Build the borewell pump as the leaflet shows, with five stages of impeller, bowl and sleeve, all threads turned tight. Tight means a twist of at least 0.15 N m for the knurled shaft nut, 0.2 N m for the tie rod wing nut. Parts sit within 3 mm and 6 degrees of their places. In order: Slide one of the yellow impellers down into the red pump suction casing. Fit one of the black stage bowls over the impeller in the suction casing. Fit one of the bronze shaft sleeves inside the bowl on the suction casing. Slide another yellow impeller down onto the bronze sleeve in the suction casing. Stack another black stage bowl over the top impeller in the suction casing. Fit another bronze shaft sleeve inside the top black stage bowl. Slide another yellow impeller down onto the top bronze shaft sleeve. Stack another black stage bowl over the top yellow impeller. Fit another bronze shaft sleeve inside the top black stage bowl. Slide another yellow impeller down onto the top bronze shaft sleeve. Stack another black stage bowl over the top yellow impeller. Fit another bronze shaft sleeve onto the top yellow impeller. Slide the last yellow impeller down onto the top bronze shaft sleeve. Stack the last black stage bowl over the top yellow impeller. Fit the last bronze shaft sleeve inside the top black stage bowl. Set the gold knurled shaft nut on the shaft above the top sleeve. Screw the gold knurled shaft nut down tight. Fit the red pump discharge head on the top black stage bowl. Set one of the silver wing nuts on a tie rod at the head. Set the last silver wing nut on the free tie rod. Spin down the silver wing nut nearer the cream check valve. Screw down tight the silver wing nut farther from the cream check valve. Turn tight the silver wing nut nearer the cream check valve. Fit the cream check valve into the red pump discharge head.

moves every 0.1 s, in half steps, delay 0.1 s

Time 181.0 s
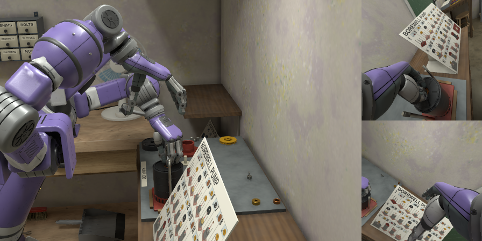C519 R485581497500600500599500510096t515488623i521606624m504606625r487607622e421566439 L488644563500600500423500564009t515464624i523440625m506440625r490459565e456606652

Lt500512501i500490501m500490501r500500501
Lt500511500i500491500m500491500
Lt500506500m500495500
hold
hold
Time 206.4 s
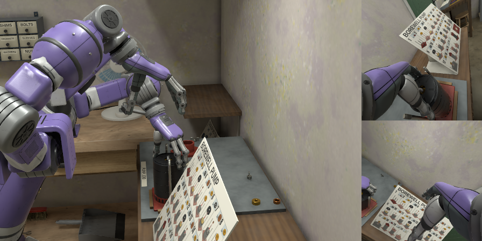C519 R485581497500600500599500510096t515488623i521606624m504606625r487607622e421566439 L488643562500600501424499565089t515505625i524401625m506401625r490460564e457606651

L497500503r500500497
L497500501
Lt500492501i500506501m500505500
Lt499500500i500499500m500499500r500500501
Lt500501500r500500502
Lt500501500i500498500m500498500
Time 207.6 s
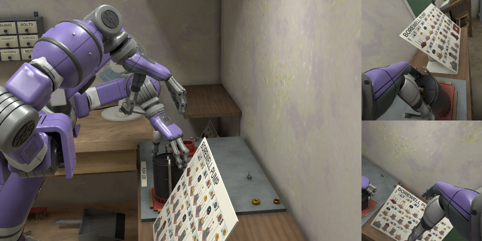C519 R485581497500600500599500510096t515488623i521606624m504606625r487607622e421566439 L488643562500600501424499565096t515511624i524395624m506395625r490460564e457606652

hold
Lr500500501
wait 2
L500484500e498482499
L502464501t500498501i499507501m500503500
L511438499t500492501i499512501m500509500
L526424498501502498500t500489501i500515501m500513500
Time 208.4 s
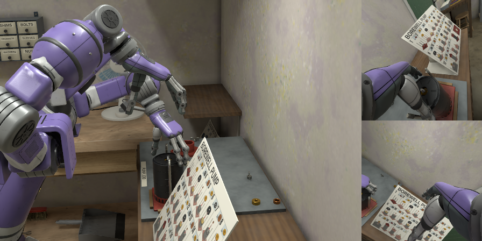C519 R485581497500600500599500510096t515488623i521606624m504606625r487607622e421566439 L488639562500600501424499564096t515511623i524396625m506395625r490460566e457603652

L557440493502508494500t500487500i500512500m500512500
L585472489505516491500t500488500i500512500m501512500
L600498488506516489500t500488500i500512500m501512500e529508467
L603512486504514489500t500486500i500512500m500512500e530510465
L598526489504514489500t500488500i500512500m500512500e527520467
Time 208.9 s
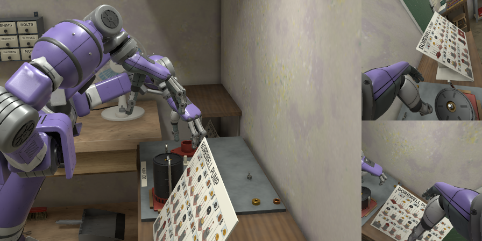C519 R485581497500600500599500510096t515488623i521606624m504606625r487607622e421566439 L505627560505600503430502571062t515493624i523418625m507414625r490460566e462599645

L598538489504516489500t500489500i500505500m500512500e528526465
L593546490502516488500t500492500i500505500m500505500
L592548489502514488500t500498500m500505500
L592550489502514488500t500497500
L592552489502514488500i500502500
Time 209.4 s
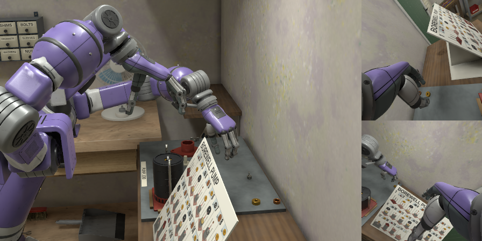C519 R485581497500600500599500510096t515488623i521606624m504606625r487607622e421566439 L532637557515599504441506581034t515478624i524429625m506428625r490460566e470606634

L591554491502514488500t500499500i500501500
L592554489502514488500t500499500
L590550488502514488500i500499500
L590552488502514488500
L578552491501512490500
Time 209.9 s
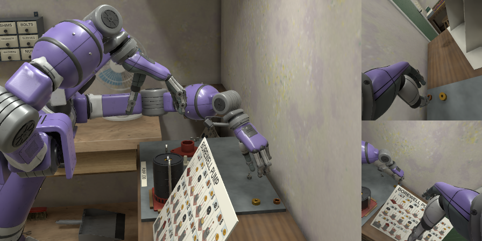C519 R485581497500600500599500510096t515488623i521606624m504606625r487607622e421566439 L557650554525597503453509588031t515477624i524431625m506430625r490460566e477615617

L561554492503510490500
L533548494
L515540498
L506524502
hold
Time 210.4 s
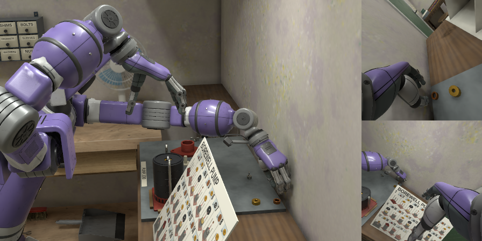C519 R485581497500600500599500510096t515488623i521606624m504606625r487607622e421566439 L570663552530595502460511591031t515476624i524430625m506430625r490460566e479619596

hold
Lr500499501
L501504503
L503512503
L503522505501498504500
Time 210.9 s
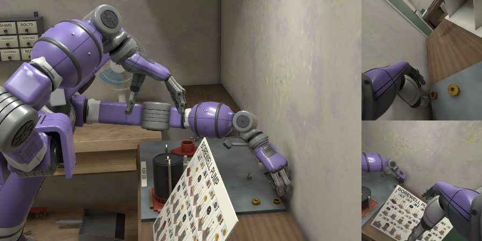C519 R484581497500600500599500510096t515488623i521606624m504606625r487607622e421566439 L570664552532595502461511591031t515476624i524430625m506430625r490460565e479620596

L502534507
L503542509501496504500r500499502
L503538509
L502530507t500497500i500503500m500503500
L502522507t500491500i500509500m500508500r501499501
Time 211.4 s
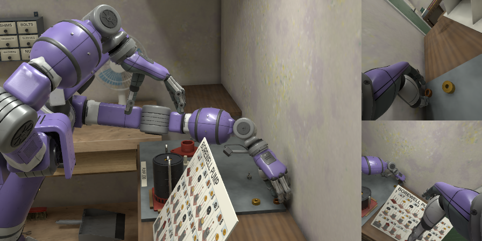C519 R484581497500600500599500510096t515488623i521606624m504606625r487607622e421566439 L571670552532595502460511591031t515476624i524430625m506430625r489461565e478622593

Lt500498500i500502500m500501500
Lt500493498i500503499m500503499r501499500
Lt501488497i499505498m500505498r501499498
Lt501485496i499508498m499508498r501500497
Lr501500497
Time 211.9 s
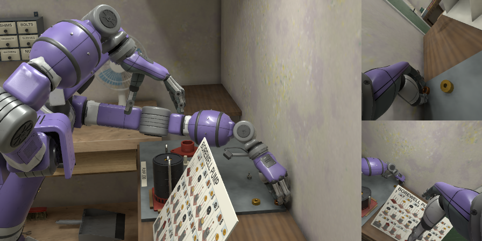C519 R484581497500600500599500510096t515488623i521606624m504606625r487607622e421566439 L571672552533594502461512591016t515467623i523436625m506436624r490461563e478623592

Lm500503499r500500497
L498504512i499508498r500499497
L499490510t503492498i499509498
L498474508t503492498i499510498m500501500r500499498
L490456505t502496499i499506499m500500501r500499499e503482549
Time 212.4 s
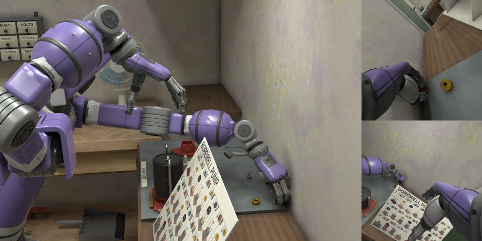C519 R485581497500600500599500510096t515488623i521606624m504606625r487607622e421566439 L571671553531595503460510591007t514462622i524437625m506442623r490460558e478622593

L478448504t501497499r500498499
L467452504t501496499i500503499m500501500
L454448506t500497499
L435448507t500496499r500499499
L417446510t501495498e478472598
